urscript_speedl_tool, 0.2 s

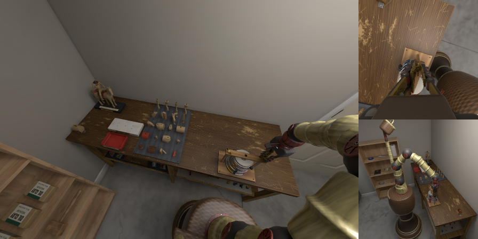R 507 732 282, 0 100 0, 12 0 -99, 15. Base. Head 16 52. Camera 1767, 0 79 61, 100 0 0

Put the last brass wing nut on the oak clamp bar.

speedl(in_tool([-0.001, -0.004, -0.057, 0.00, 0.00, 0.00]), a=5)
rq_move(200)
set_base([0.000, 0.000, 0.00])
set_head([0.00, 0.00])
